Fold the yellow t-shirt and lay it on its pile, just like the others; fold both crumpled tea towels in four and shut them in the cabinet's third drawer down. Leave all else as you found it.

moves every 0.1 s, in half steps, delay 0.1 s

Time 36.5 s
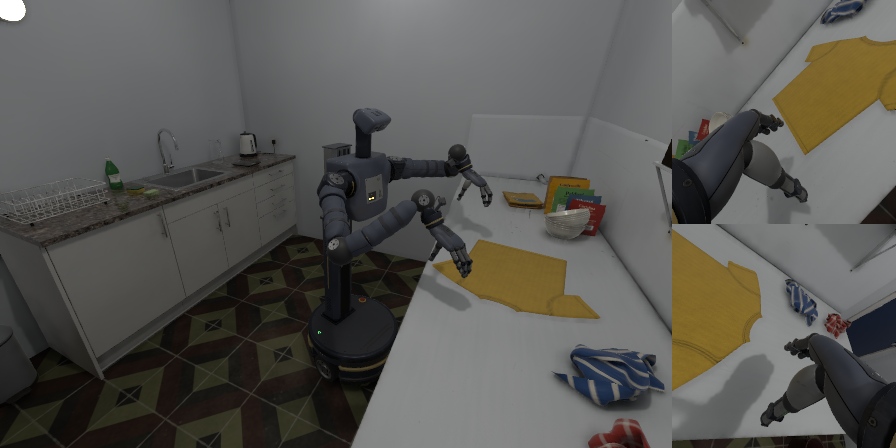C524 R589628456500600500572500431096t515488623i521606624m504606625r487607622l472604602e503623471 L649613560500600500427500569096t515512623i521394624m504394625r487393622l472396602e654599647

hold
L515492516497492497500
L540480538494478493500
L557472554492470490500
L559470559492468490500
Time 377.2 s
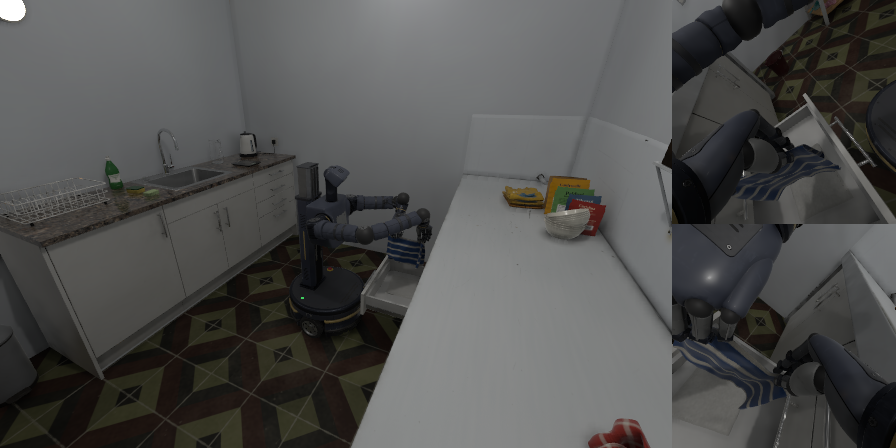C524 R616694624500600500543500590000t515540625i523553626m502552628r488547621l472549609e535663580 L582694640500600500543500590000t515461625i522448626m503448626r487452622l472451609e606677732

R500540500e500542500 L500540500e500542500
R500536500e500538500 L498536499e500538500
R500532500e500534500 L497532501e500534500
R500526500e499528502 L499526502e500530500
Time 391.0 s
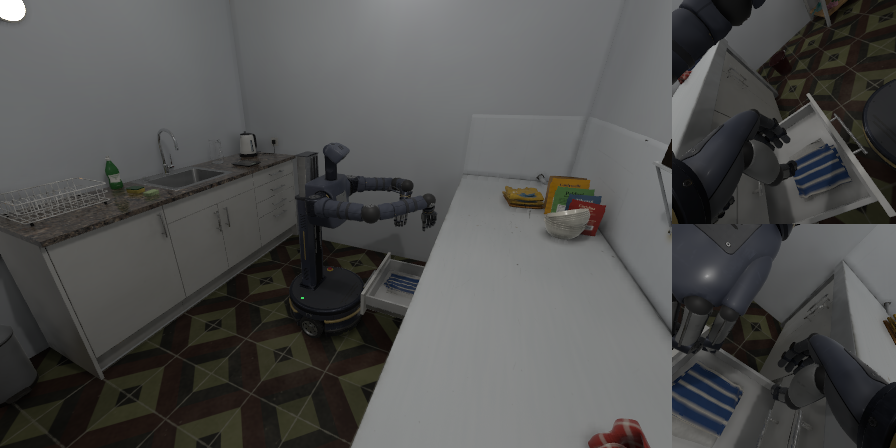C524 R623676634500600500541500591028t515525624i521568625m504568626r488569621l473571609e542635588 L589676650500600500542500591029t515475624i521432625m504432625r487431622l472430609e605647747

R500464500e500466500 L500464500e500464500
R500460500e500462500 L500460500e500462500
R499462502e500462500 L500462500e500462500
R500462500e500462500 L500464500e500464500
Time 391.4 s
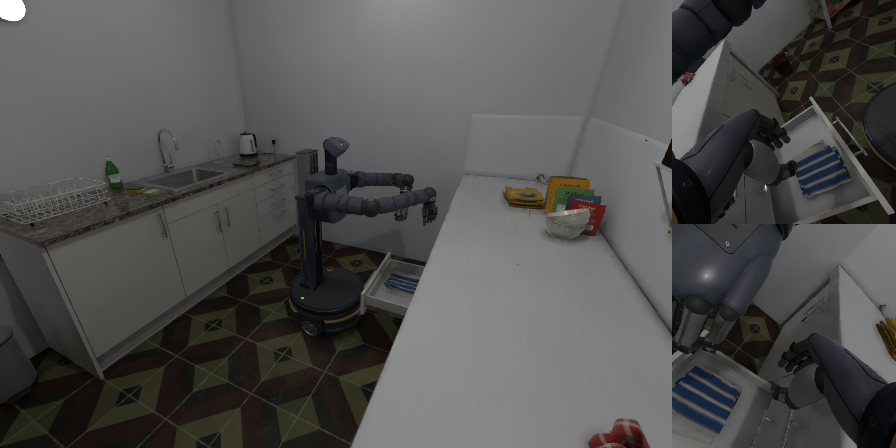C524 R623667634500600500541500591028t515525624i521568625m504568626r488569621l473571609e541627588 L589667650500600500542500591029t515475624i521432625m504432625r487431622l472430609e605639747

R500460500e500460500 L500460500e500460500
R500456500e500456500 L500456500e500456500
R498460499e500458500 L499458502e499458502
R498464499e500464500 L499462502e499462502
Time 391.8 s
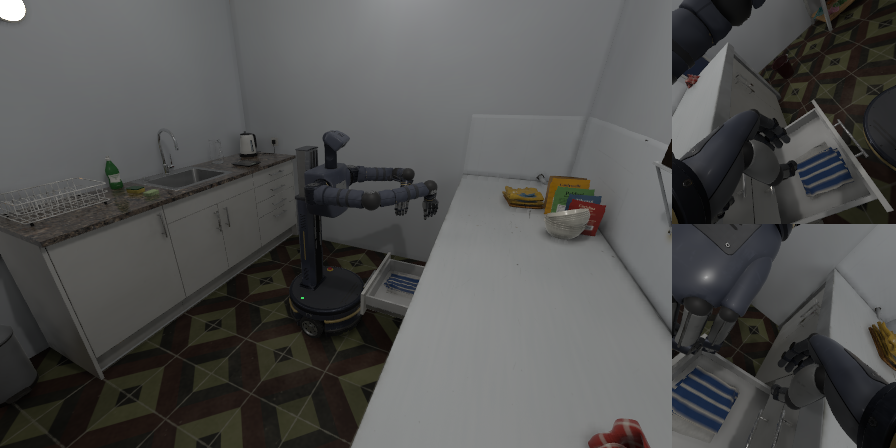C524 R623658634500600500541500591028t515525624i521568625m504568626r488569621l473571609e541618588 L589659650500600500542500591029t515475624i521432625m504432625r487431622l472430609e605630747

R500468500e500468500 L500468500e500468500
R500468500e500468500 L501468498e499470497
R500460500e500462500 L498462499e501462498
R500464500e500464500 L498464499e500464500
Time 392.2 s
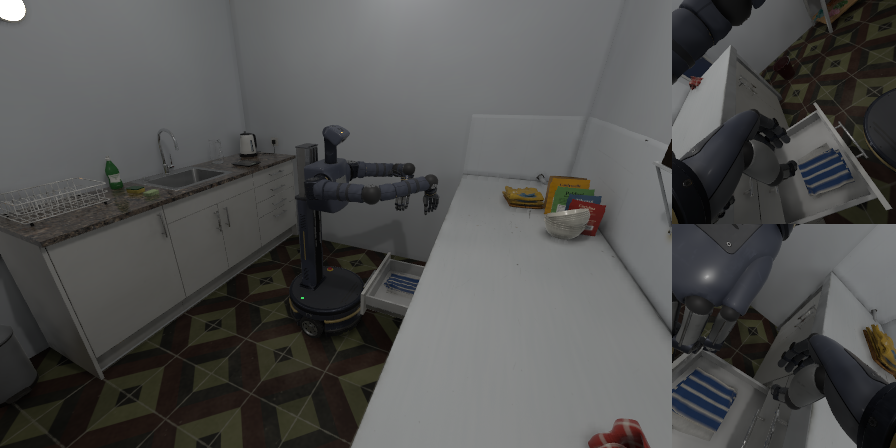C524 R623652634500600500541500591028t515525624i521568625m504568626r488569621l473571609e541613588 L590652650500600500542500591029t515475624i521432625m504432625r487431622l472430609e605625747

R500460500e500462500 L499460502e500462500
R500458500e500458500 L500458500e500458500
R500456500e500456500 L500458500e500456500
R499458502e500456500 L500458500e500456500
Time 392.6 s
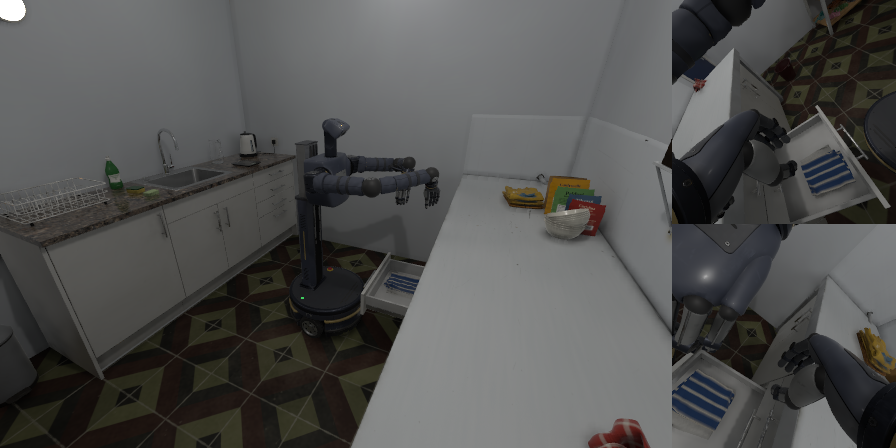C524 R623642634500600500541500591028t515525624i521568625m504568626r488569621l473571609e542602588 L589642650500600500542500591029t515475624i521432625m504432625r487431622l472430609e605614747

R500456500e500456500 L500456500e500456500
R500458500e500458500 L500458500e500456500
R498464499e499460497 L500464500e500460500
R498470499e499464497 L500470500e499464502
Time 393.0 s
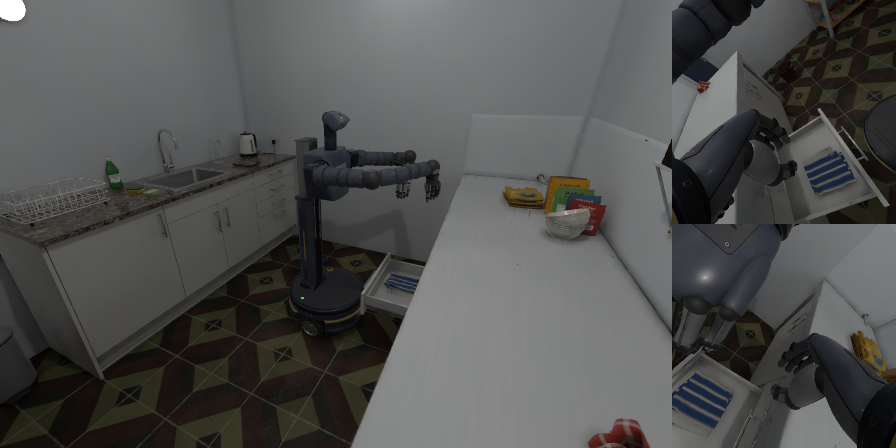C524 R623633634500600500541500591028t515525624i521568625m504568626r488569621l473571609e541593588 L589634650500600500542500591029t515475624i521432625m504432625r487431622l472430609e605604747

R500476500e500472500 L500476500e499474502
R500482500e500482500 L500482500e500482500
R500490500 L500490500e500492500
Le500496500
